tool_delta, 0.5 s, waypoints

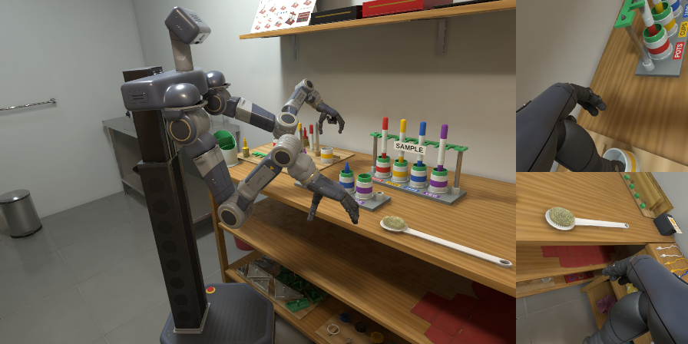R 163 471 830, 0 100 0, 100 0 -9, 96, tips 15 -12 123, 21 106 124, 4 106 125, -13 107 122, -28 104 102. L 307 420 1553, 0 100 -1, -99 1 11, 73, tips 15 -3 125, 23 -91 126, 7 -90 126, -10 -40 66, -21 -40 59. Base. Camera 602, -3 36 93, 100 9 0

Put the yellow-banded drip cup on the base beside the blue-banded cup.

R500500500500500500500 L447514566500500506500t500500500i500500500m500500500r500500500l500500499 B500500500
